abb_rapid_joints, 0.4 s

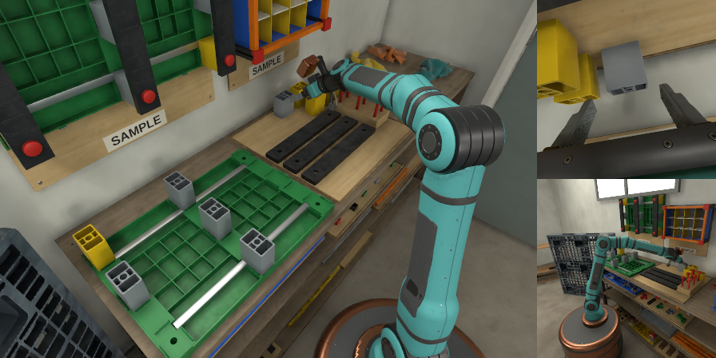R joints 31 13 96 51 38 -70, 850 -350 128, 78 9 -62, -11 99 0, 86. Camera 88 510 788, 53 -48 -70, -67 -74 1
MoveAbsJ [31.0,13.4,95.6,51.3,37.6,-70.0], vmax, fine, tool0;
g_MoveTo 85.7;

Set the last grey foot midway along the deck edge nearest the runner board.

MoveAbsJ [29.5,16.1,93.6,51.2,36.3,-69.4], vmax, fine, tool0;
